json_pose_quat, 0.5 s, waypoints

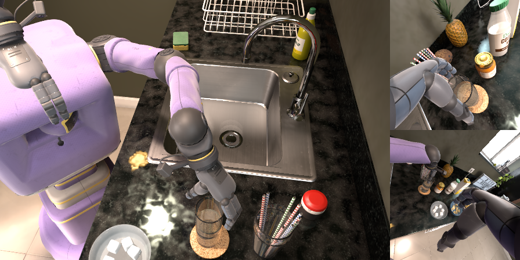R 449 8 1283, 0 0 -100, 100 0 0, 83, tips 17 -11 104, 26 92 107, 7 92 107. L 731 188 1070, -5 -15 -99, -94 -33 10, 83, tips 17 14 103, 26 -91 107, 7 -91 107. Camera 974 -29 1700, -53 39 -75, 60 80 -1
{"right": {"position": [0.449, 0.008, 1.283], "rotation": [0.001, -0.707, -0.707, 0.001], "gripper": 0.083, "thumb": [0.017, -0.011, 0.104], "index": [0.026, 0.092, 0.107], "middle": [0.007, 0.092, 0.107]}, "left": {"position": [0.731, 0.188, 1.070], "rotation": [0.075, 0.816, -0.572, 0.023], "gripper": 0.083, "thumb": [0.017, 0.014, 0.103], "index": [0.026, -0.091, 0.107], "middle": [0.007, -0.091, 0.107]}}

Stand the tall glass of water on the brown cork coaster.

{"right": {"rotation": [0.000, -0.707, -0.707, 0.002]}, "left": {"position": [0.684, 0.192, 1.140], "thumb": [0.017, 0.011, 0.104], "index": [0.026, -0.092, 0.107], "middle": [0.007, -0.092, 0.107]}}
